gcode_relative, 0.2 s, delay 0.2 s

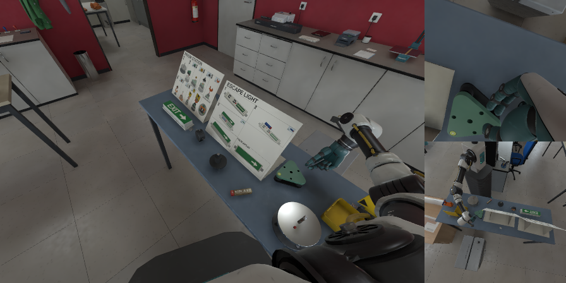R 319 -547 85, -2 91 -41, 1 -41 -91, 19, tips 15 29 125, 23 64 126, 6 64 125, -10 40 66, -21 39 60. Base. Camera 67 -30 674, 64 -19 -75, -30 -96 0

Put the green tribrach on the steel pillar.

G91 G1 X0.3 Y6.6 Z-21.1 A0.0 B0.0 C0.0 S19.3
